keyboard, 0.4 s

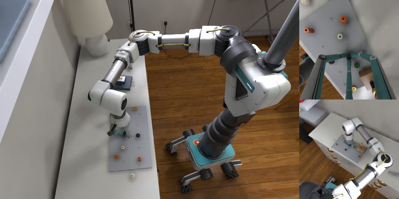R -134 863 378, 0 100 0, -60 0 80, 12, tips 0 -13 199, 11 6 199, -10 6 200. Camera 1689, -1 83 56, 100 1 0

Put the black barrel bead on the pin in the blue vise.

> r21 x12 thumb 0 5 -2 index -7 -4 -3 middle 6 -4 -3
